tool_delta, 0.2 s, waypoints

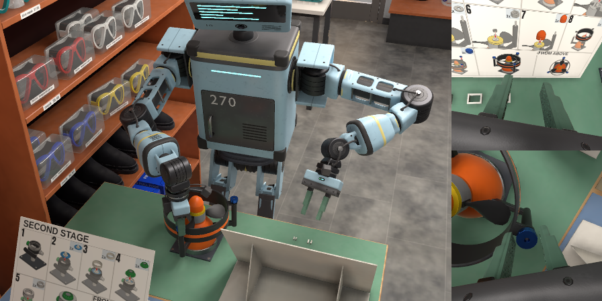R -146 1086 1211, 1 100 0, 26 0 -96, 33. L 250 1060 1239, -36 74 -57, -85 -1 52, 38. Base. Camera 1259, 0 56 83, 100 1 0

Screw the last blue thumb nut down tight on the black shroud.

R500500500500500442500 L500500500 B500500500
